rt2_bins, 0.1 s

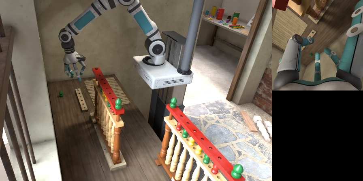R 546 -103 338, -16 3 -99, 95 -26 -17, 44, tips 0 -30 146, 112 -37 129, 17 24 146, -18 24 147, -111 -36 131. Base. Camera 712 1169 1004, -36 -77 -52, -92 38 7

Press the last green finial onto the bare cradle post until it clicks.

0 131 113 117 130 128 131 184 128 128 128 128 128 128 128 128 128 128 128 128 128 128 128 128 128 128
